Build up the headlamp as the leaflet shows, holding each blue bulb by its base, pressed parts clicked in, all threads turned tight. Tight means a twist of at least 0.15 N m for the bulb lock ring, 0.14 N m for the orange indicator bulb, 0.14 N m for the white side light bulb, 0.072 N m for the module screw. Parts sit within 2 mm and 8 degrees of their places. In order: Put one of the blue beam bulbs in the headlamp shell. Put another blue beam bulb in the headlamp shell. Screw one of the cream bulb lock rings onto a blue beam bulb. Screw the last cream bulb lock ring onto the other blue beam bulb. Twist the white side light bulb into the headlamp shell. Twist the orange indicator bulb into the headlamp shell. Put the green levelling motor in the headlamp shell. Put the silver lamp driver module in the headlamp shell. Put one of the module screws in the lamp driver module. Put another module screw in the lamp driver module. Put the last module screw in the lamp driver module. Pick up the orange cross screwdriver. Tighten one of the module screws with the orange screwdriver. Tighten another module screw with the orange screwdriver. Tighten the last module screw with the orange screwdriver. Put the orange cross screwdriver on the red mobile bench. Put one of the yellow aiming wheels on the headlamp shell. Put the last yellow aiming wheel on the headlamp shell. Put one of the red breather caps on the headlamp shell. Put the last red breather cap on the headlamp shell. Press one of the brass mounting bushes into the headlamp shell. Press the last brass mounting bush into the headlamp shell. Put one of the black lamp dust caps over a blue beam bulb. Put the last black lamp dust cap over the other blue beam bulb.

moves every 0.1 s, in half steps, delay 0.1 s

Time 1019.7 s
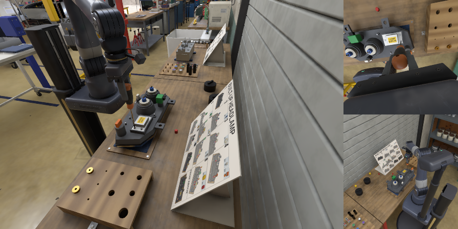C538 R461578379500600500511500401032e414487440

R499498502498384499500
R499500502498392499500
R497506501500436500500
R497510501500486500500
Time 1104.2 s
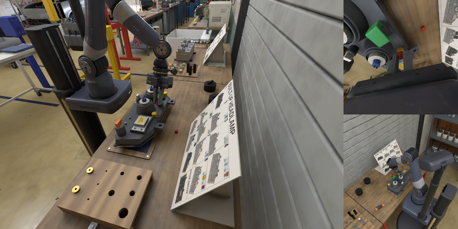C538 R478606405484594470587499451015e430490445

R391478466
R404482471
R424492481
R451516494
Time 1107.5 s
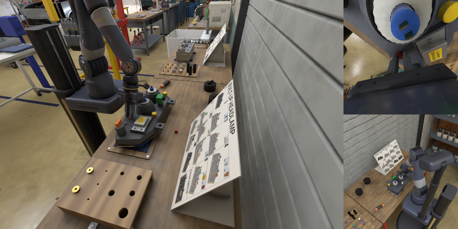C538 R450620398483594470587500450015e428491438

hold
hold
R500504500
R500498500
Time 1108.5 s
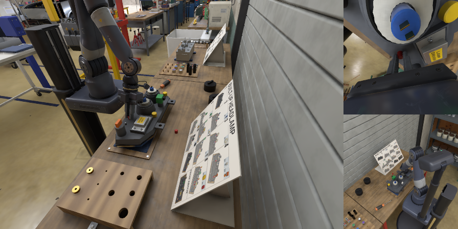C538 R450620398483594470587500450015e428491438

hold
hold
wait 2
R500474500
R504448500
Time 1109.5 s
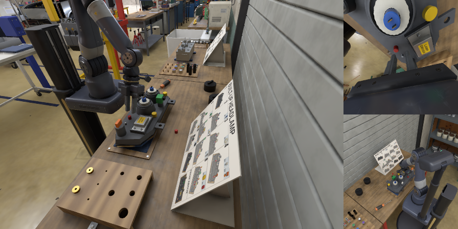C538 R457609398485595474587500450025e423488442

R593508487514500492500
R614512484519500490500
R622514484520500488500
R622516486518500488503
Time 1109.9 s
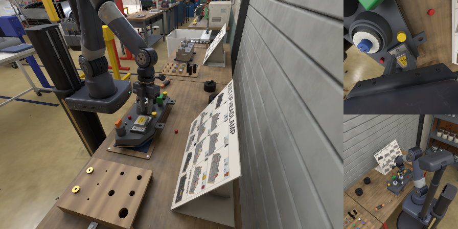C538 R479611395491599486587501450028e436495434

R606516488517500489500
R579518490514500491500
R561528492510500491500
R548542493507500492500
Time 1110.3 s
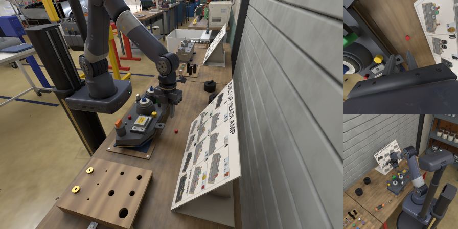C538 R500615393497600497587501450031e448503428

R527546496
R510544497
R502528501
R500514500
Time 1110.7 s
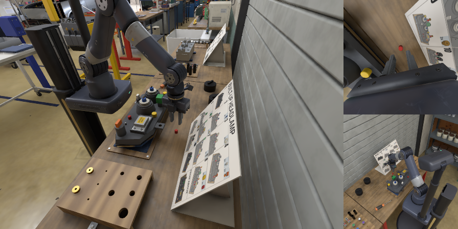C538 R506625392500600500587500450031e454509424

hold
hold
hold
hold
hold
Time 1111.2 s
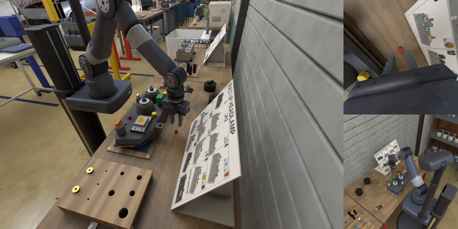C538 R506626392500600500587500450031e454509424

R496498500
hold
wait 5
R499516502
R499534502502498501500
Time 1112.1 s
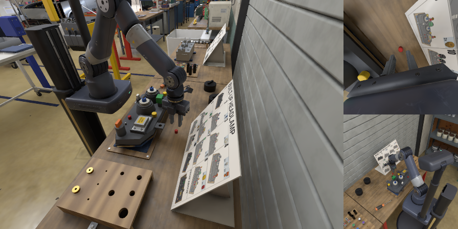C538 R505626392500600500587500450031e454510424

R499544502
R497542501
R497536501
R497530501501500498469
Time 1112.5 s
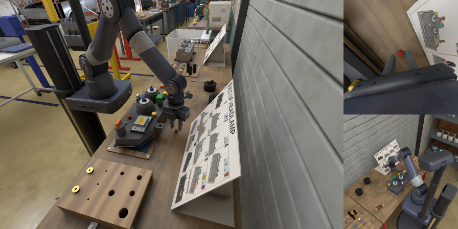C538 R505635392499600501587501451031e458515421

R500516500
hold
hold
hold
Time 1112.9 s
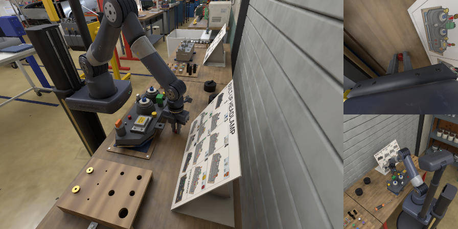C538 R506639392500600501587500451015e459516420

hold
R496474500
R494450500
R483434500
R472428500
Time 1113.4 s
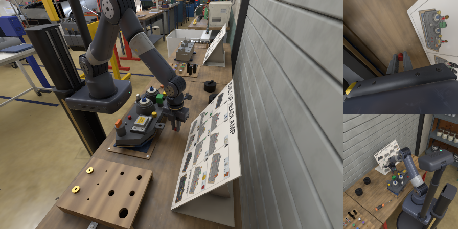C538 R505632392500600501587500451015e454510423

R464434499
R453446499
R432446497
R412442495
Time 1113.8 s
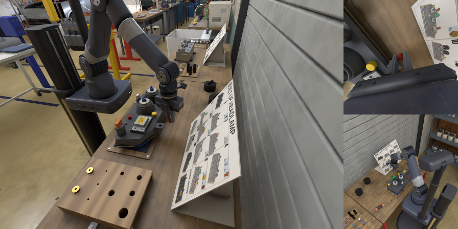C538 R496618392500600501587500451015e442500427

R401448495
R393458494499500502500
R388466495
R386472494
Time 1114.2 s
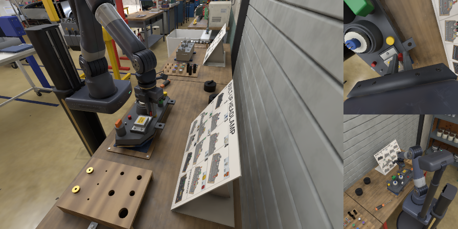C538 R473607390501600501587500451015e425491433

R394482495
R407492496
R437512497
R458530497
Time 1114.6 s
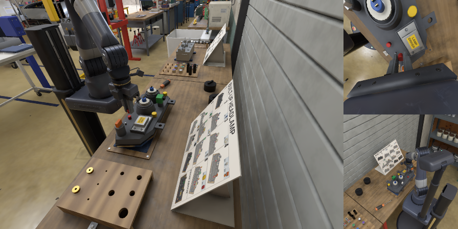C538 R452604389501600501587500451015e415488438

R479538498
R494536500
R498526499
R500512500
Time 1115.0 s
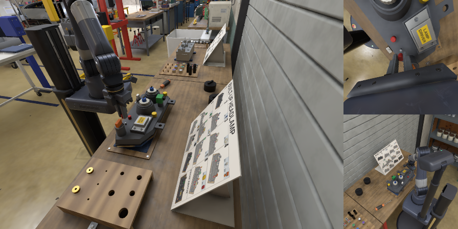C538 R448612389500600501587501451015e418489433

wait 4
R500500500
hold
hold
R500500500
hold
hold
R499514502
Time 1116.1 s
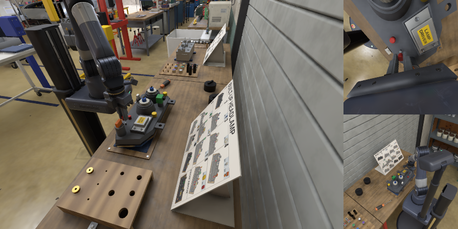C538 R448613389500600501587500451015e418490433

R499528504
R499532502498500499500
R499526502
R500520500
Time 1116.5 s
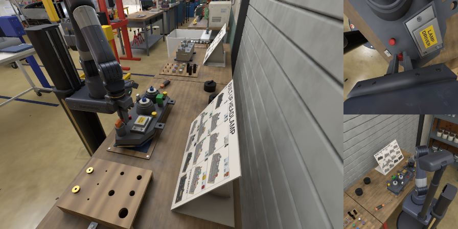C538 R448619389500600500587500451015e421491429

R500518500
R498516499
R498514499
hold
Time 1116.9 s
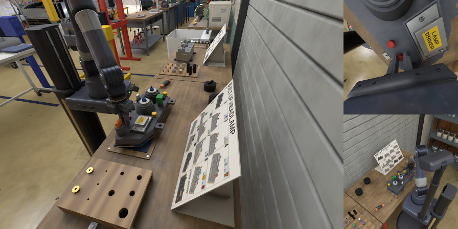C538 R448621389500600500587499451015e422492427

hold
R500504500
R499498502
R499496502
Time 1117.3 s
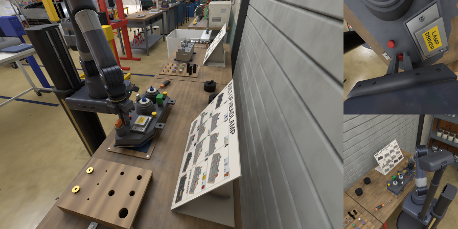C538 R448621389500600500587500451015e422492427

hold
hold
R500498500
R500500500500500500510
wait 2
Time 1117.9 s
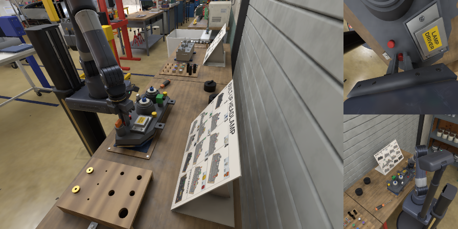C538 R448621389500600500587500451024e422492427

hold
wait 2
R499474502
R499446502500502500500
R500426500500508500500
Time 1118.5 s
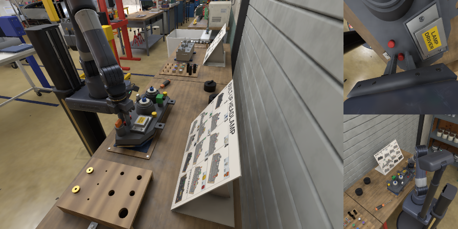C538 R448618390500600500587500451025e419490431

R499418497502514501500
R494434489502522501500
R488458471500532500504
R478480440500548500500
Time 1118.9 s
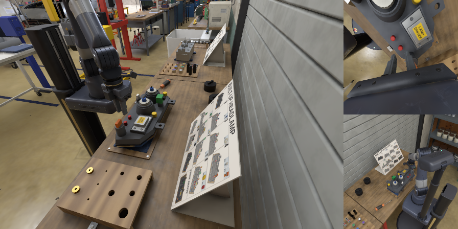C538 R448602388500600500580500440025e413487439

R469494410500560500500
R462508395500566500500
R456516388500570500504
R455520384500570500500
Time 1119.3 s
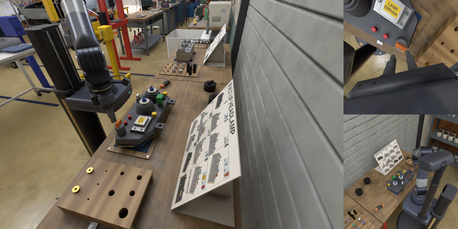C538 R441602368500600500544500410033e414491425

R457522384499568502500
R459522391499566502500
R462524401499560502503
R470534424498546499500
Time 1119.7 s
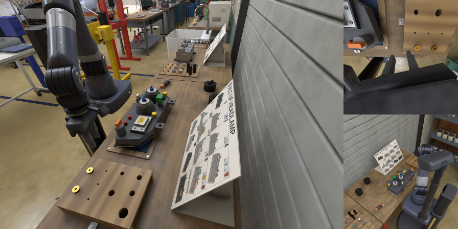C538 R431606343500600501494501400036e413501407

R482544452498528499500
R492546476497514501500
R497542492497506501500
R499526502
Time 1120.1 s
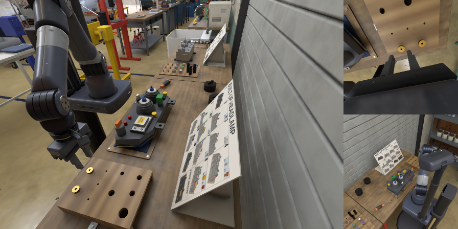C538 R428616333500600500475500403036e413507399

R499512502
hold
hold
hold
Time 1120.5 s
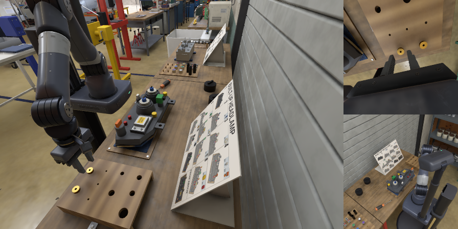C538 R428619334500600500474500403036e414508398

hold
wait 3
R502516501
R502532501502498501500
R502536501
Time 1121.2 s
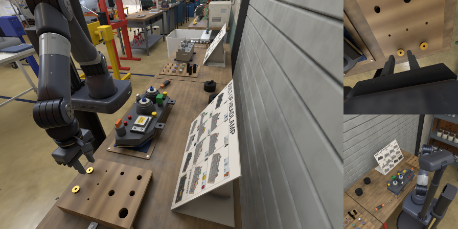C538 R428622333500600500475500403036e414509396

R499530502500500500464
R499518502
hold
hold
